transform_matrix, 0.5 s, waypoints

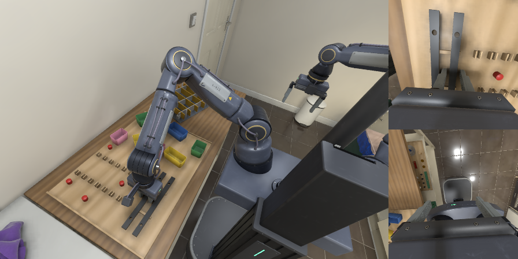R 304 52 284, 0 0 -100, 0 -100 0, 110. L -268 449 27, 0 0 -100, 1 100 0, 32. Base. Camera -503 248 695, 68 21 -70, 43 -89 15
right matrix: 1.000 0.000 -0.001 0.304 0.000 -1.000 -0.002 0.052 -0.001 0.002 -1.000 0.284; gripper: 0.110
left matrix: -1.000 0.015 0.003 -0.268 0.015 1.000 0.001 0.449 -0.003 0.001 -1.000 0.027; gripper: 0.032
base: 0.000 0.000 0.000

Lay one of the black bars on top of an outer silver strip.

right matrix: 1.000 0.000 -0.001 0.304 0.000 -1.000 -0.001 0.052 -0.001 0.001 -1.000 0.284
left matrix: -1.000 0.014 0.003 -0.268 0.014 1.000 0.001 0.449 -0.003 0.001 -1.000 0.027; gripper: 0.000
